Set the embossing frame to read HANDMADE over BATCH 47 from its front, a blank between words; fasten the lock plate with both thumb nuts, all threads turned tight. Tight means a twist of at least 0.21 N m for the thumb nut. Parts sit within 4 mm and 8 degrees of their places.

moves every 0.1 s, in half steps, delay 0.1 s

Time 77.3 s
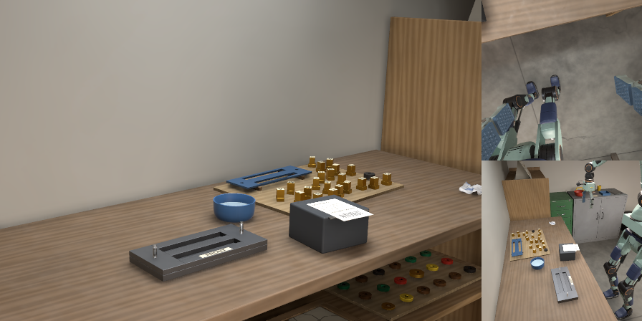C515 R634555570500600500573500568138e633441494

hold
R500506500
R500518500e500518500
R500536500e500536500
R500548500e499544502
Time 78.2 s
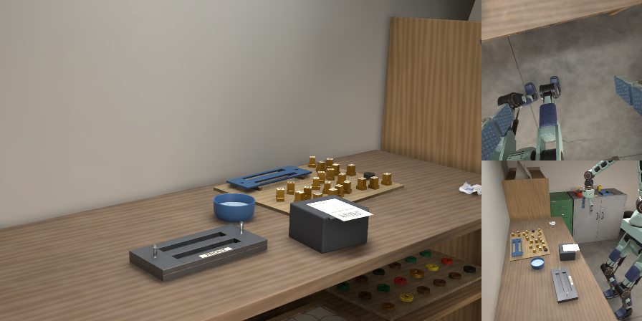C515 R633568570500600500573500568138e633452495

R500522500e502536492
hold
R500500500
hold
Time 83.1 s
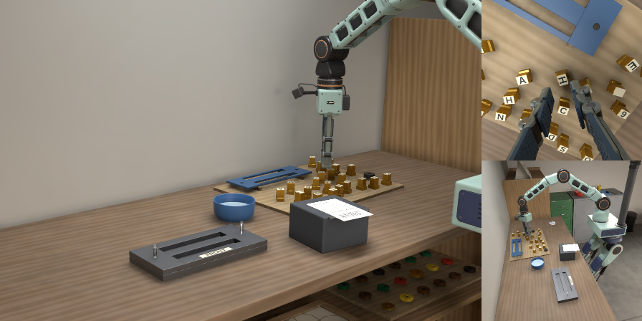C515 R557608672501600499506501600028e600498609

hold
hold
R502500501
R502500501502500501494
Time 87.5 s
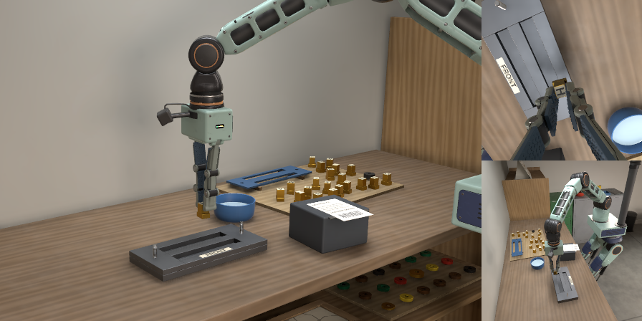C515 R485602564500600500445500583014e563496561

R456516429501488503500
R465516446499492502500
R476516465499494502500
R486520479
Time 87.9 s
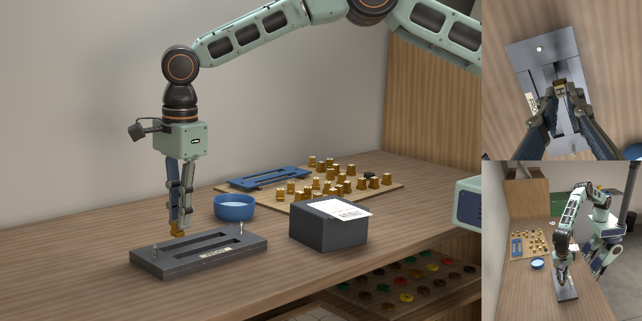C515 R473605545500600500437499577014e556506552

R492526489
R496528498
R499518502
R502506501
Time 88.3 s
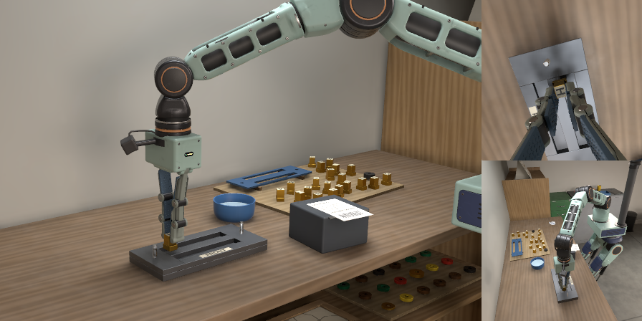C515 R471611542499600500436499576014e553511550

hold
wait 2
R502500501
R498498504
R495498506
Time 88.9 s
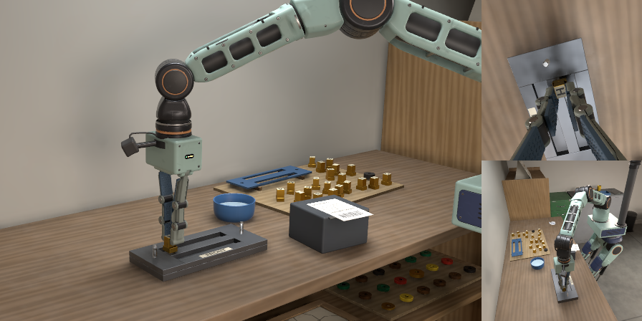C515 R471611542499600500436499577014e553510550

R494498508
R492496507501500498500
R494496508501502498500
R495502506
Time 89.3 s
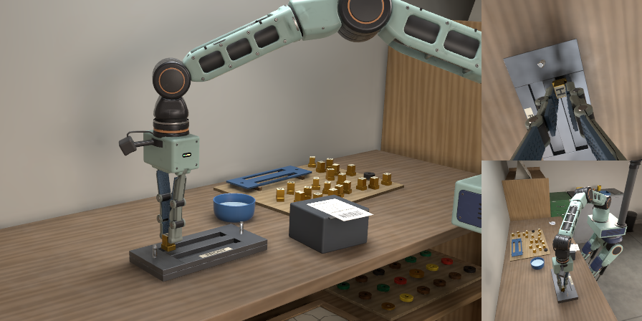C515 R470610544500600500436499577014e553512551

R498506504
R499508502
R500510500
R500512500
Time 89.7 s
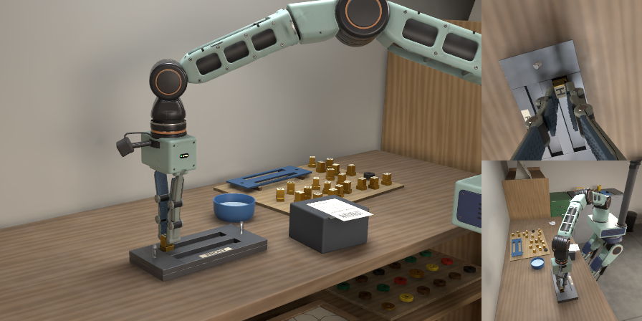C515 R469611545500600501436499577014e552514551

R500512500
R500508500
hold
R500504500
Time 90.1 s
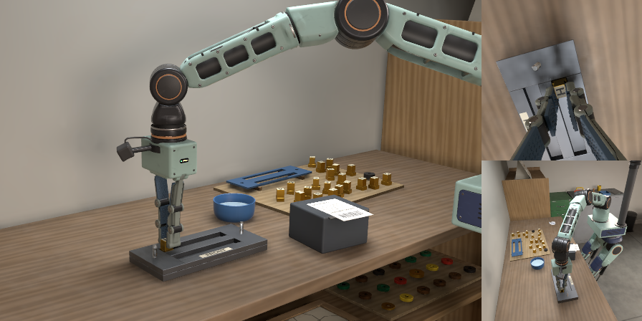C515 R469613545500600501436499577014e552515551

hold
hold
R500500500
hold
hold
hold
R500500500500500500514
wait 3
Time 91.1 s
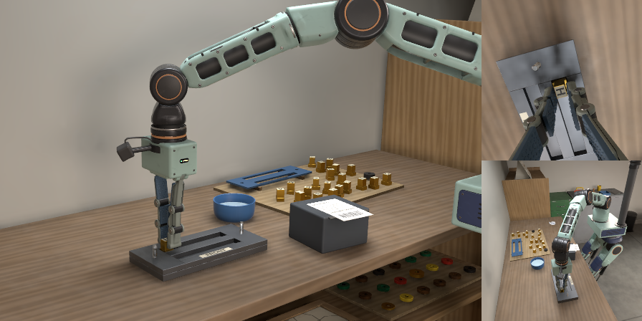C515 R469613545500600501436499577023e552515551

R500494500
R500476500
R502464501
R507466508500498500500
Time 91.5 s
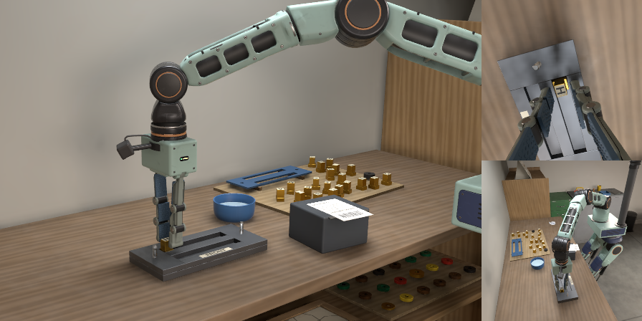C515 R469611545500600501436499577028e552514551

R514478521498496499500
R524484535498494499500
R538484553500490500500
R549484571500486500500
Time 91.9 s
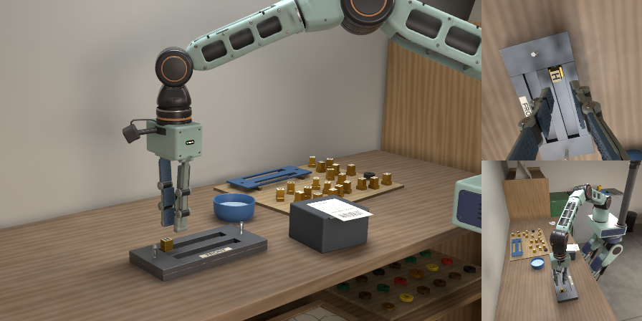C515 R471606548500600500435500576028e555508554

R561486586501484498500
R571488598501482498500
R574490604498480499500
R575494607498480499500
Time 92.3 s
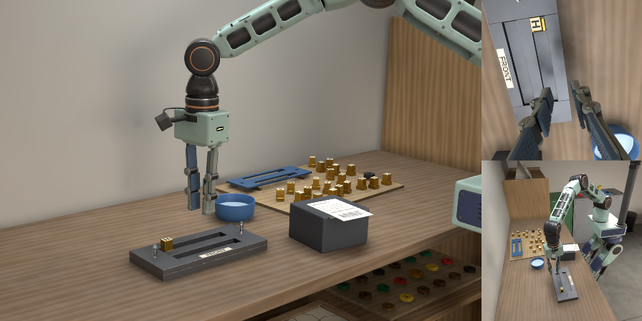C515 R485603567500600501426499567028e565496565

R575498607501480498500
R577500608501482498500
R575500607499482497500
R577498608501480498500
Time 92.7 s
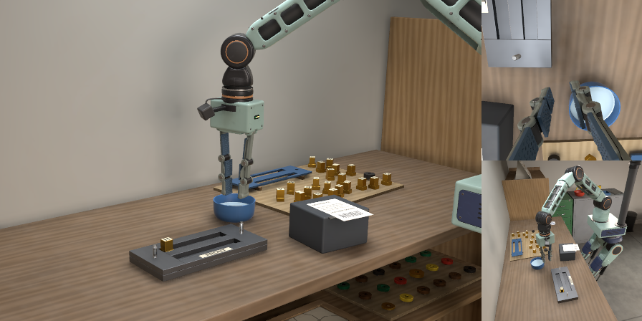C515 R502602590500600501417499555028e576488578

R576498605500480500500
R574498604500480500500
R573500606501480498500
R575502607501480498500
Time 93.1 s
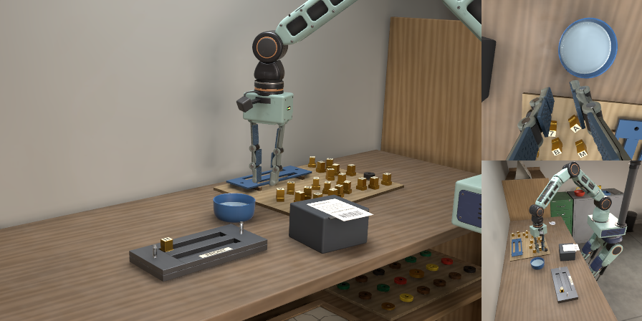C515 R518602613499600500409499542028e589485589

R577502608501482498500
R577506608500482500500
R572510601500480500500
R567514596501482498500
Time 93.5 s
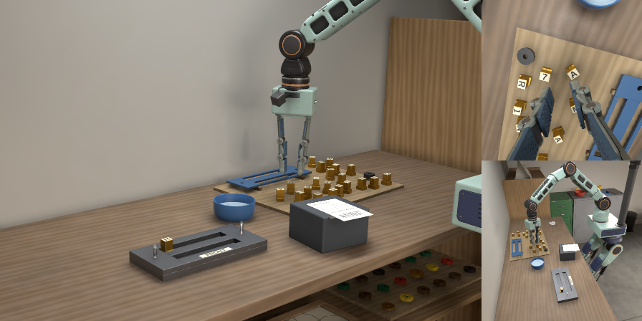C515 R535602636500600500404500528028e599487599

R559516582501486498500
R548518568502488501500
R535518550502490501500
R522520532
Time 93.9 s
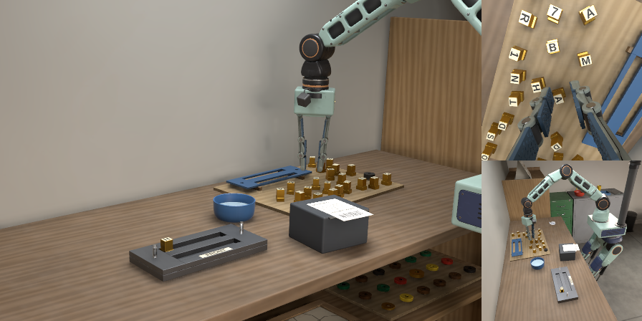C515 R547605653500600500402500517028e607492607

R513520518501496498500
hold
hold
hold
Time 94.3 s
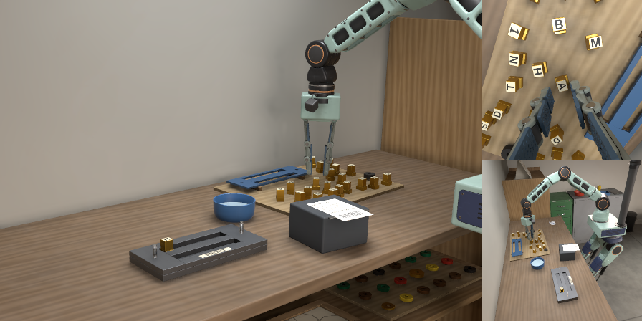C515 R551609659500600500401500513028e608495610

R497510501
R497522501
R497528501500498500500
R499522502500498500479
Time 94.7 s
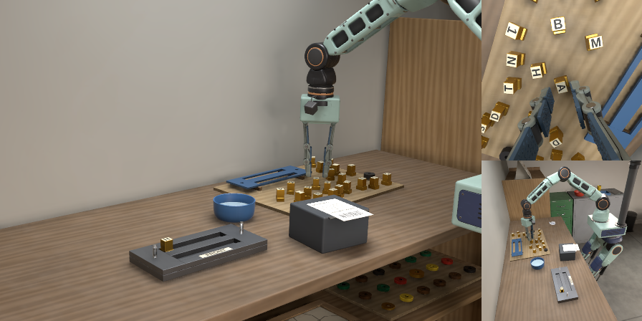C515 R551611659500600500401500513028e607496611

R500514500
hold
hold
hold
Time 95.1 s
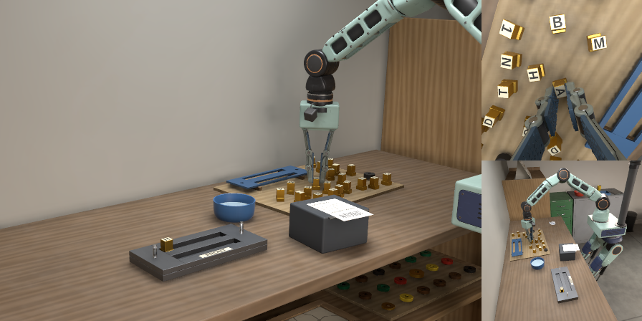C515 R551615659500600500401500512014e607498612

hold
R500494500
R500468500
R498444499
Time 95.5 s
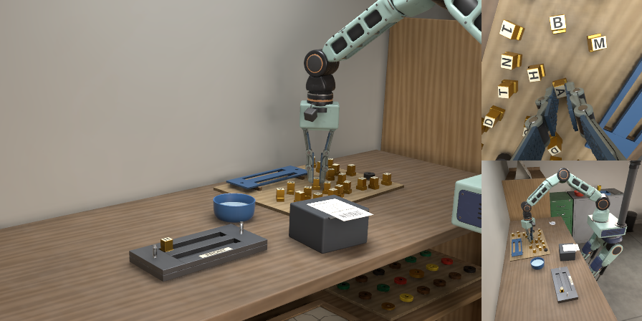C515 R551614659500600500401500512014e607497612

R493446492500502500500
R487460482500504500500
R474470464500508500500
R463474445500510500500
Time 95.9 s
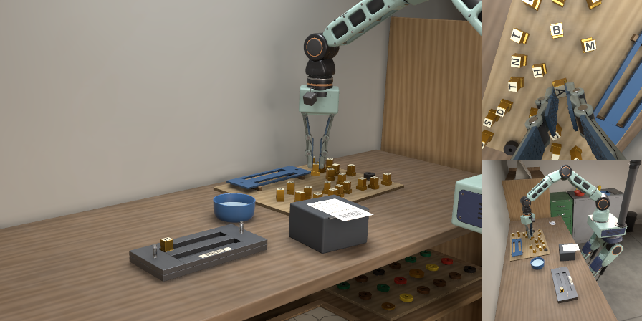C515 R550605658500600501401500513014e608492608

R448478423500514500500
R437480409498518499500
R428484399498520499500
R423488392500522500500
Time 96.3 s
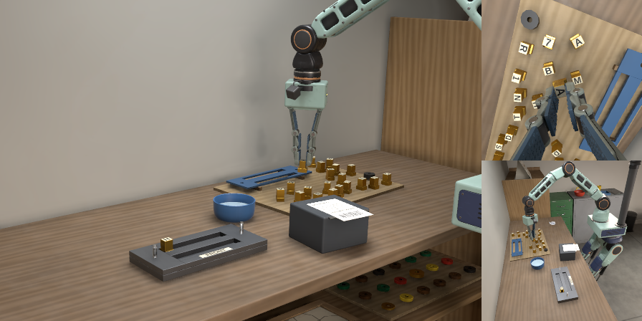C515 R539599642500600501403500524014e602486600

R421494387500522500500
R421498387499520502500
R420500386497522501500
R421500387497522501500
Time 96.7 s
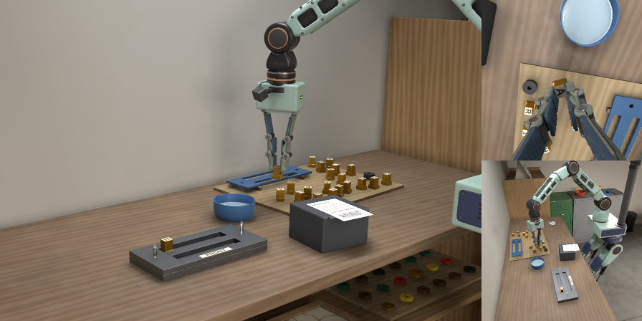C515 R522597618500600501408500539014e592484590

R423500388500522500500
R423500388500522500500
R422500390499520502500
R421502387499520502500
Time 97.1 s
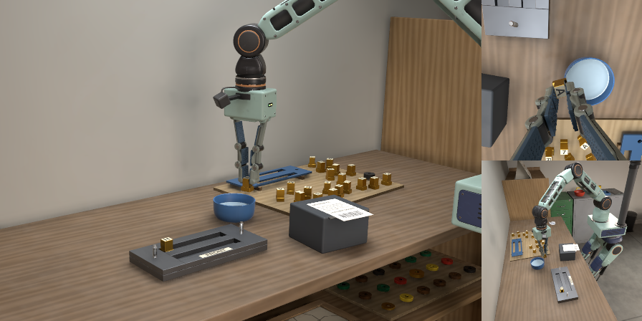C515 R505597594501600500416500554014e580486579

R421504387499522502500
R421508387501522503500
R425512393499520502500
R432514401500518500500
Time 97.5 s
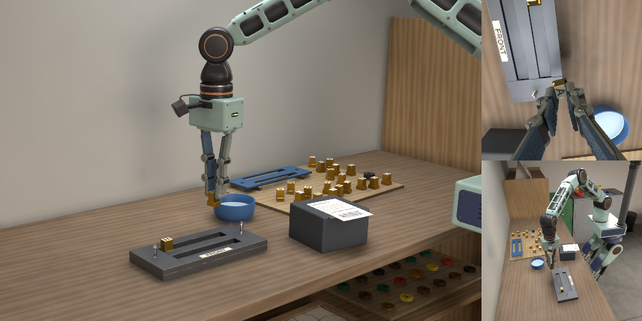C515 R490598572500600500424500566014e567493567

R445516419500516500500
R456518437501512503500
R469520459500508504500
R482522477499504502500
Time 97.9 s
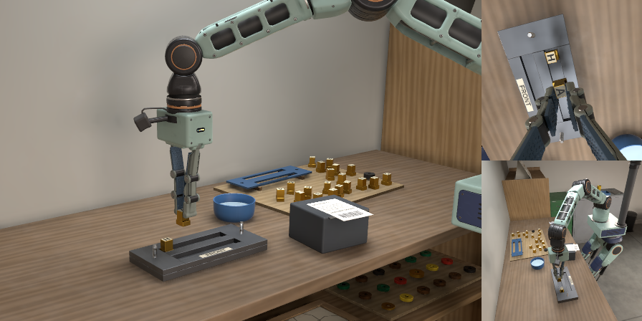C515 R475602551501600500435500576014e557504555

R494530490
R497538496
R500526500
R500506500
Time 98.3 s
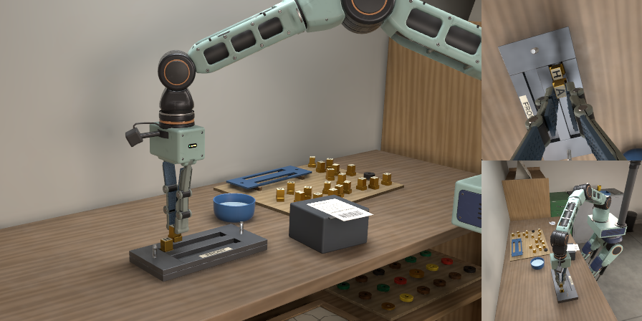C515 R473609548500600500436500577014e555509553

hold
hold
R500500500500502500500
R498502499
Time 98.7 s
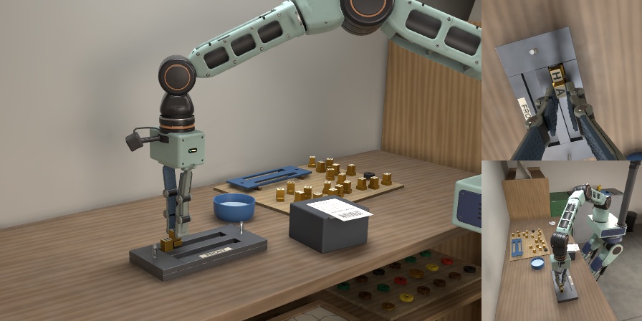C515 R473610548500600500436500577014e554509554

R497502496
R497506496
R499510497
R500512500
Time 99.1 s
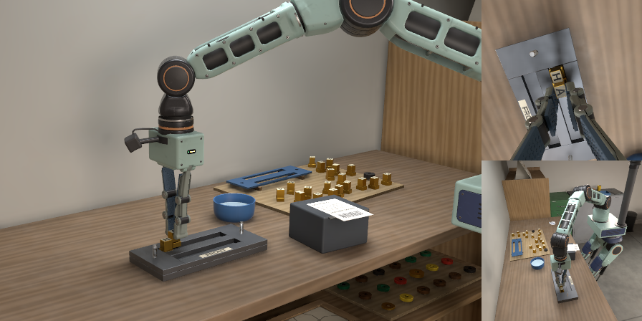C515 R472610547500600500437500577014e554510553

R502510501
R502510501
R499510502
R499506502
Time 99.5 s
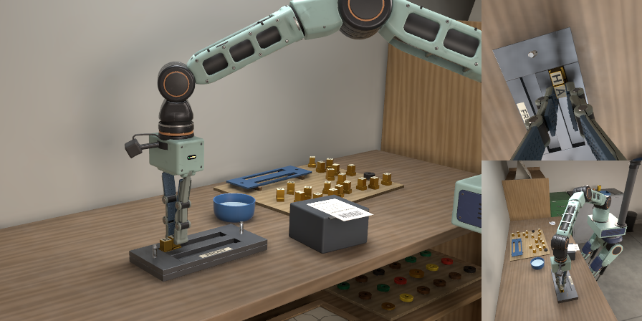C515 R472613547500600500437500577014e554511553

R500504500
hold
hold
R500500500
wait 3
R500500500500500500514
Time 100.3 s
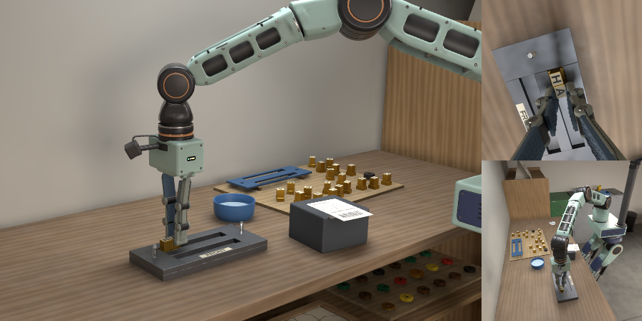C515 R472613547500600500437500577014e553511553

hold
hold
hold
R500494500
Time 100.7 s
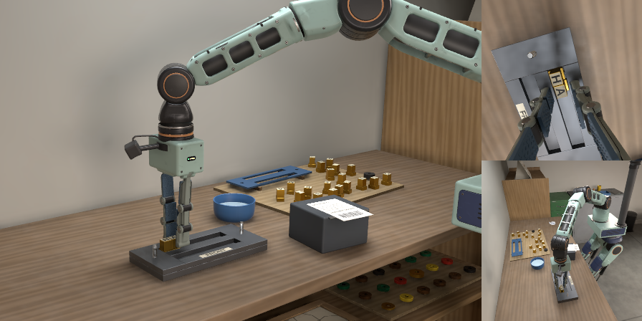C515 R472613547500600500437500577028e553511553

R500476500
R504462502
R509468509
R518478521500498500500
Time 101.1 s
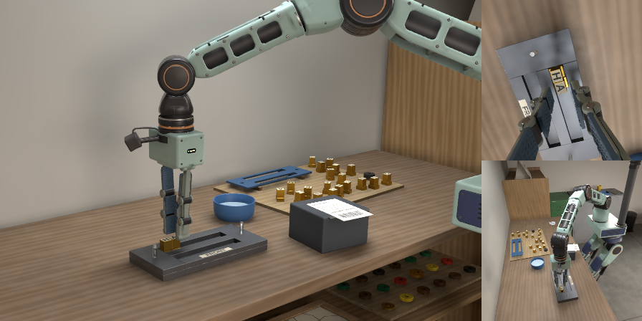C515 R472610547500600500437500577028e555509553

R533482535500496500500
R548482550500494500500
R566484568501494498500
R576486583501494498500
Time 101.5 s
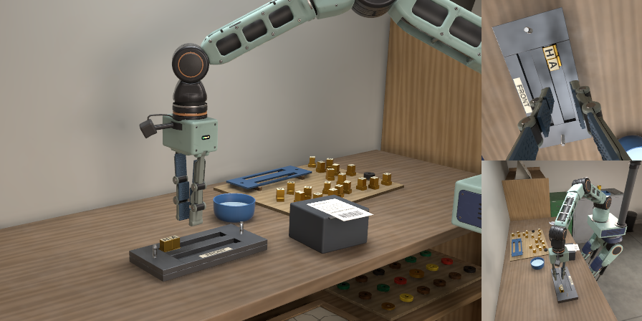C515 R480604555499600500435499576028e560500558

R585490592498492499500
R592492595498492499500
R594496596501492498500
R591498595501490498500
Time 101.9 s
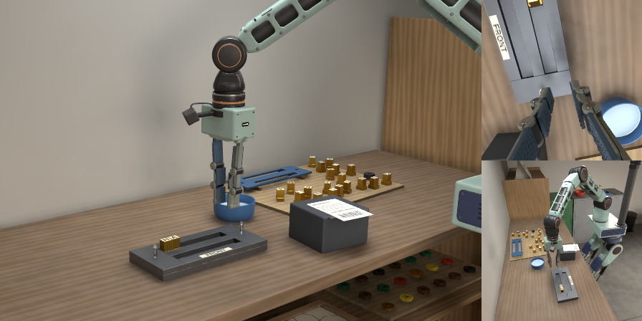C515 R498602574499600500430499572028e573487569

R590500596499490497500
R593500598499492497500
R593498598501492498500
R591498595501492498500
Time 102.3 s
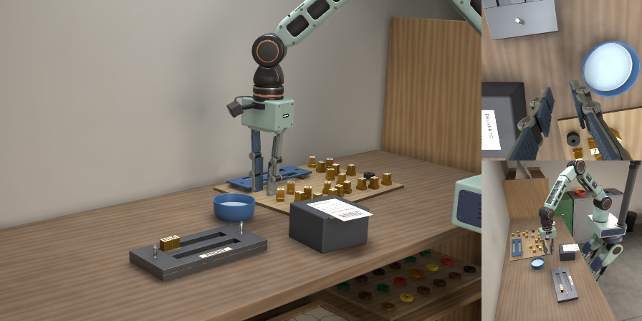C515 R518602595500600500426500567028e586480579

R591500595501492498500
R591502597500492500500
R592504595500492500500
R592506595501492498500
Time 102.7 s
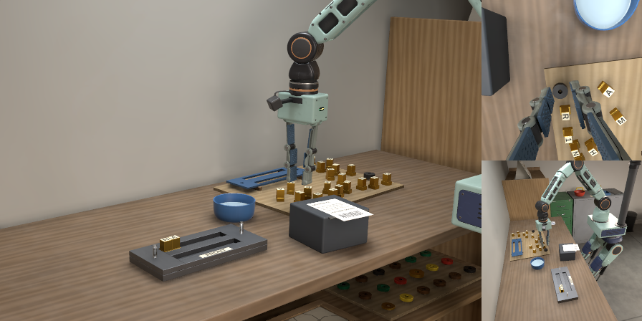C515 R538602616499600500421499562028e599477587

R584512589501492498500
R574516579501492498500
R562518564500494500500
R548520547500496500500
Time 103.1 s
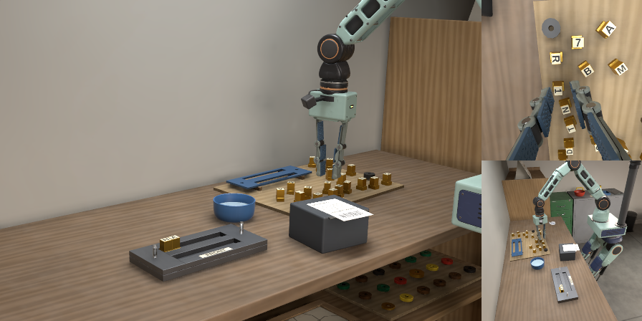C515 R557604635500600500418500557028e610478595

R529522531
R515518519503498499500
R505510507
hold
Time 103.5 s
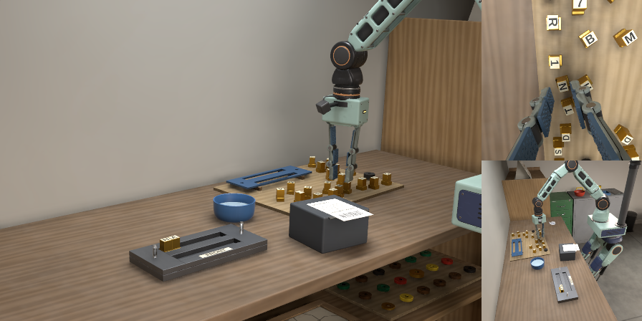C515 R564609643500600500416500555028e613480600

hold
hold
R500502500500500500494
R497504501
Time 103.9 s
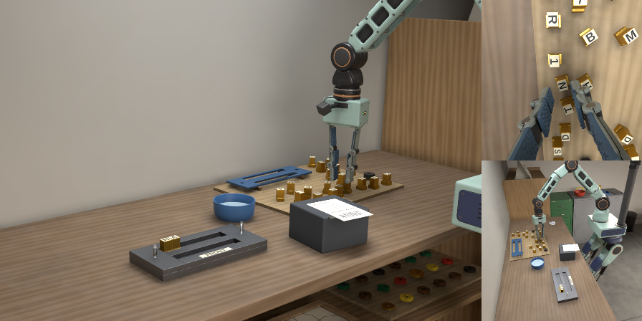C515 R564609643500600501416499555028e613481600

R497512501
R498520499
R500526500
R500526500500500500485
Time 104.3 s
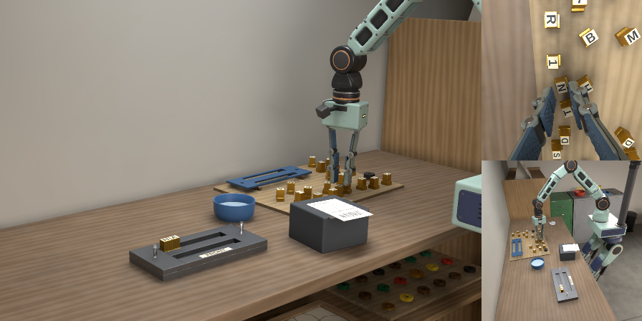C515 R564611643500600501416499555022e612482601

R500516500
hold
hold
hold
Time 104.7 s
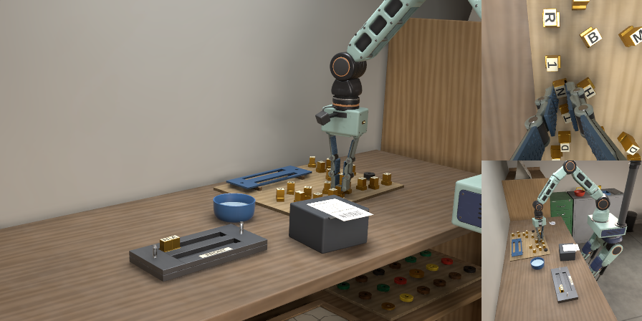C515 R564615643500600501416499555014e611483602

hold
R501500498
R501474498
R498446499
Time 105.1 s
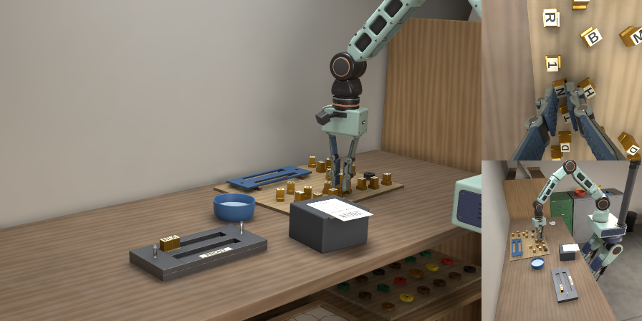C515 R564614643500600500416500555014e611483602

R492442494500502500500
R485458485
R471470469498502499500
R458472455500504500500
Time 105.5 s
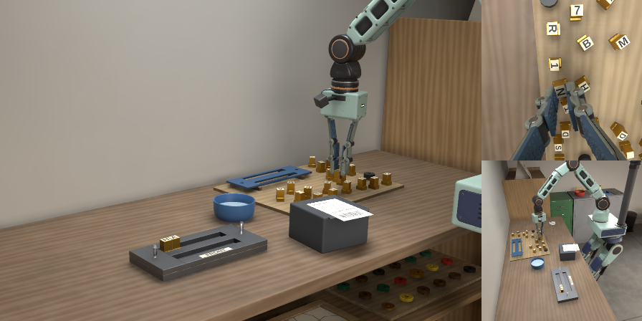C515 R562604641500600501417499556014e613478597

R444476439500506500500
R429478425500506500500
R418484415498508499500
R413488407498508499500
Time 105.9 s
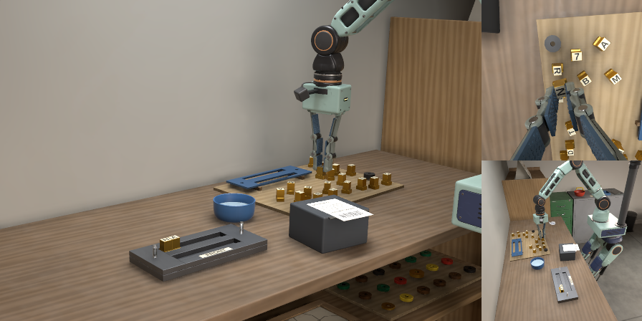C515 R548599626500600501419499559014e608475590

R413494407500508500500
R412498409499510502500
R414500410499510502500
R413502407500508500500
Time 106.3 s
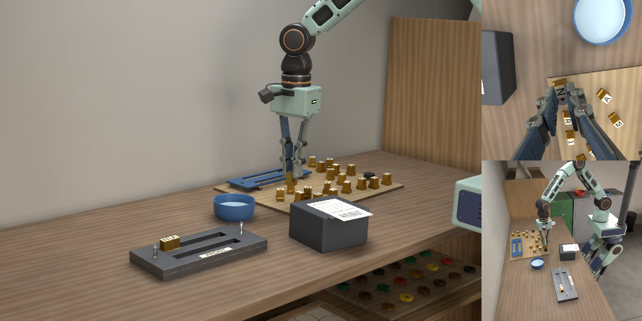C515 R531597609500600501423500564014e597476583

R413502407500508500500
R413500407499508502500
R412500405499508502500
R413500407499508502500
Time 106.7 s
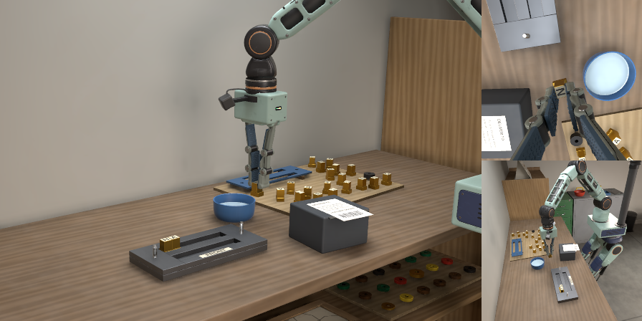C515 R510598586501600500428500570014e584480575

R414504410499508502500
R414508410499508502500
R419512413501508503500
R426514421501508503500
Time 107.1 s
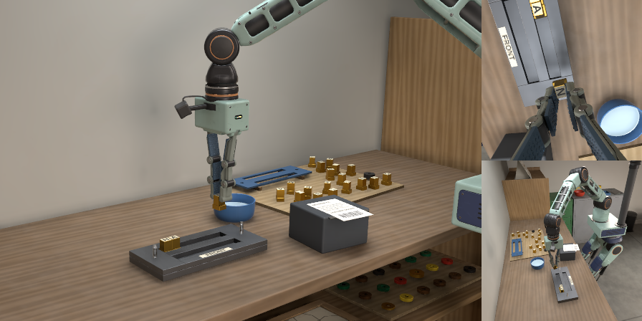C515 R490599566501600500433500574014e570489566

R438516434499506502500
R452518450499504502500
R467520465
R480522478
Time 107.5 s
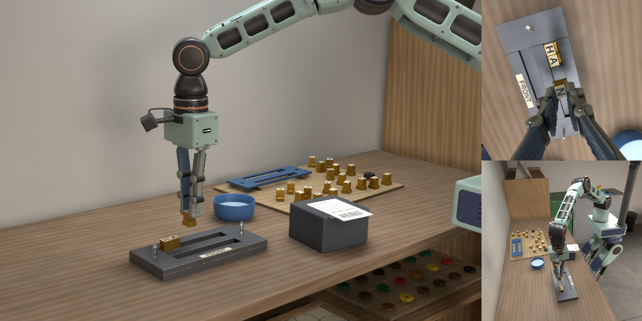C515 R478602553500600500436500577014e560500558

R491532491
R497538501
R502526501
R500508500500502500500
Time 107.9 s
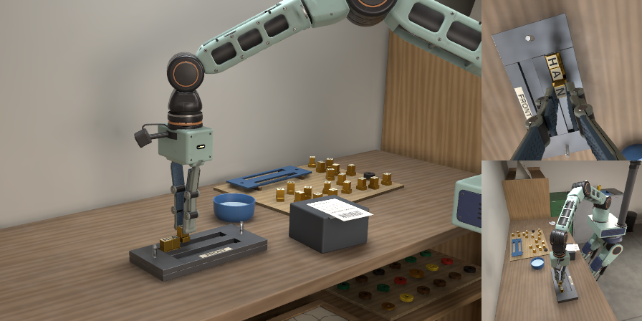C515 R476609551500600500436500577014e557505556

hold
hold
hold
R499500497
R496502495500498500500
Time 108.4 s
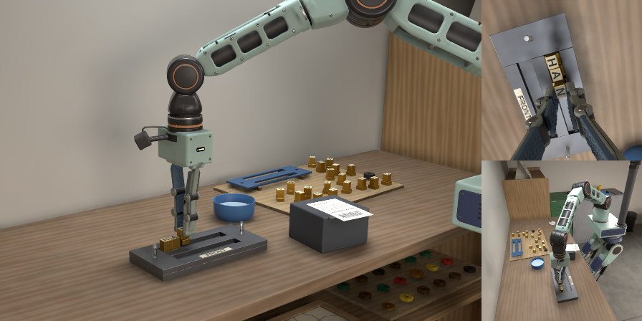C515 R476610551500600500437500577014e556506556

R496506495
R499510497
R500510500
R500510500
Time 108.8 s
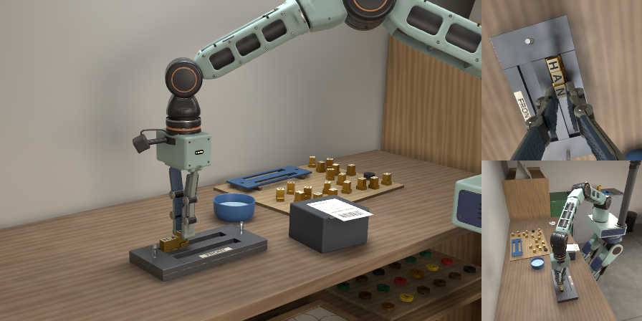C515 R476611550500600500436500577014e556507556

R500512500
R502512501
hold
hold
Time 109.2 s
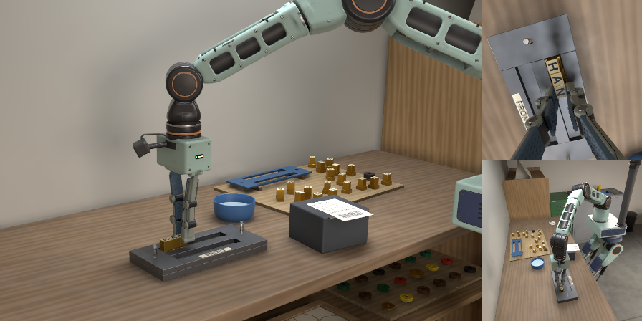C515 R475613550500600500436500577014e555508556

R500500500
hold
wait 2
R500500500500500500514
hold
